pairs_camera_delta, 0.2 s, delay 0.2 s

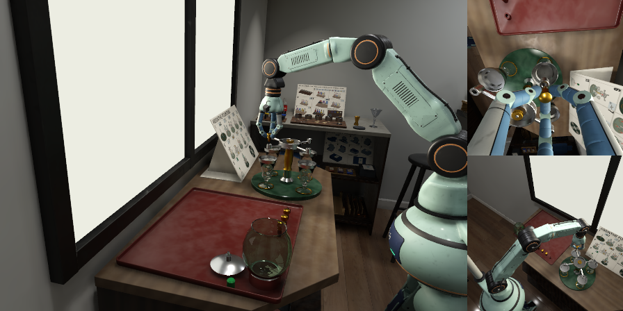R 142 -84 1327, -5 95 30, -64 -26 72, 15, tips 0 -15 146, 14 7 146, -13 8 146. Base. Camera 562, 4 -95 -31

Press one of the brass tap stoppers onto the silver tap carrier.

position x=+0 y=+4 z=+0 rotation rx=+0.5 ry=-0.1 rz=+0.4 grip=-15 thumb thumb_x=+0 thumb_y=+21 thumb_z=-11 index index_x=-27 index_y=-16 index_z=-20 middle middle_x=+24 middle_y=-16 middle_z=-18 | base forward=+0 left=+0 turn_left=+0.0
